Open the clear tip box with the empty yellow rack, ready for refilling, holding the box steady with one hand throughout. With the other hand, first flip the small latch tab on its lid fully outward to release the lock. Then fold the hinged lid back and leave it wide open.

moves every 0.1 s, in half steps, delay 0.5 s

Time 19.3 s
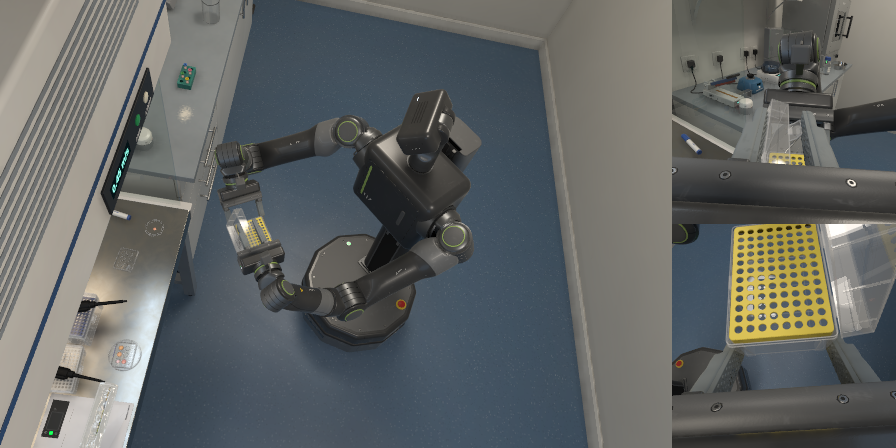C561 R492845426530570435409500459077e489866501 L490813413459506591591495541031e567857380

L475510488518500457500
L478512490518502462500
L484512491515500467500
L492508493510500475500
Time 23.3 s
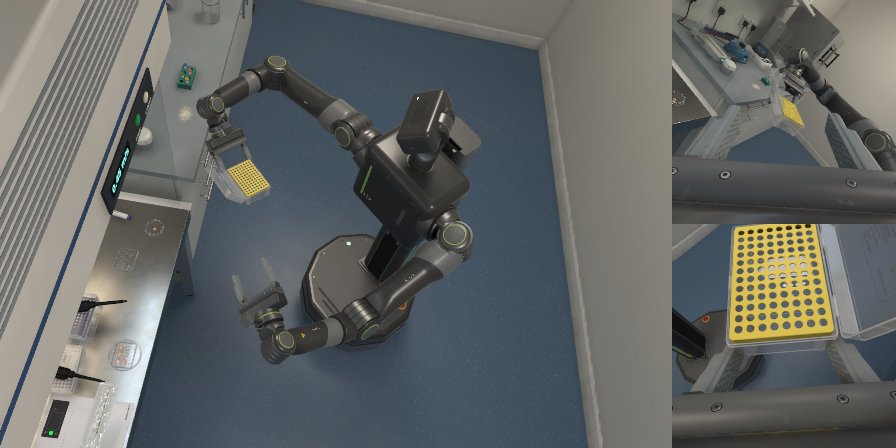C561 R483859485549564440422500437077e506834571 L495818384462506592575443534080e574848364

R463520576502512501500
R455518562503520502500
R450516550505528503500
R449514540505532503500
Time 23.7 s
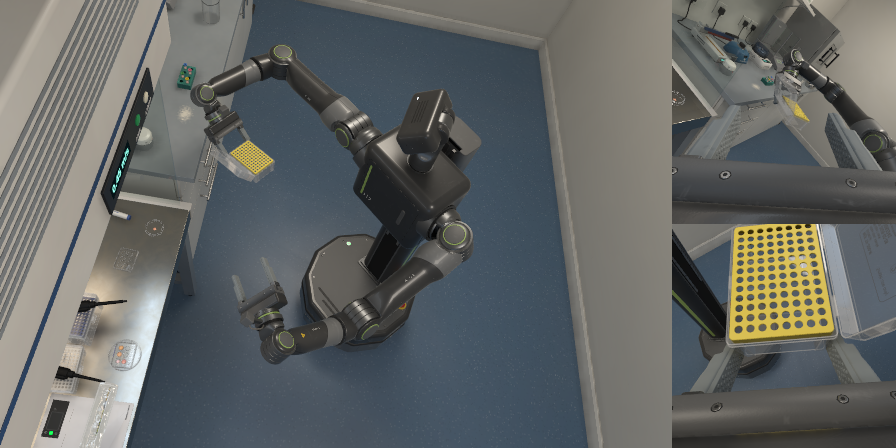C561 R481863503559560446432500427077e510828574 L495818384462506592574443534080e574848364

R452510532505534503500
R450510527505534503500
R451508525505536503500
R453508521505536503500
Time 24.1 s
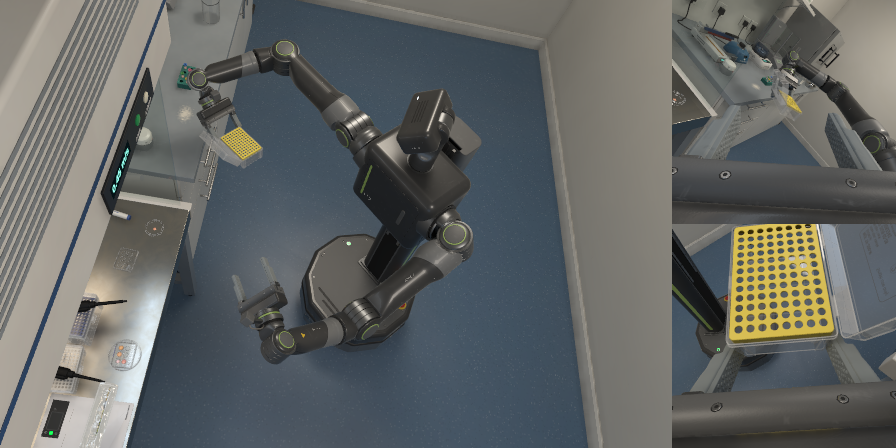C561 R471867518552561440424500435077e512825576 L495818384462506592574443534080e574848364

R454506520505534503500
R452506519505534503500
R452510519505534503500
R450520522505530503500
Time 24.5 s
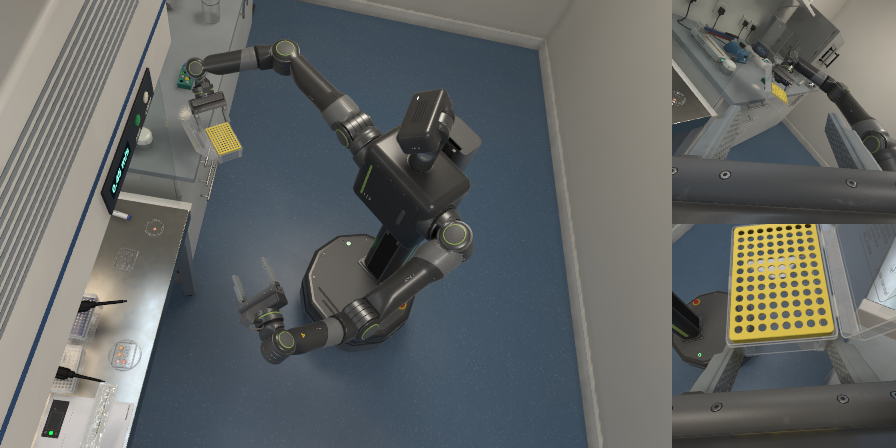C561 R459870525534564431410501456077e513825576 L495818384462506592574443534080e574848364

R448530526503526502500
R450546527502520501500
R453558526502514501500
R466560519500508500500
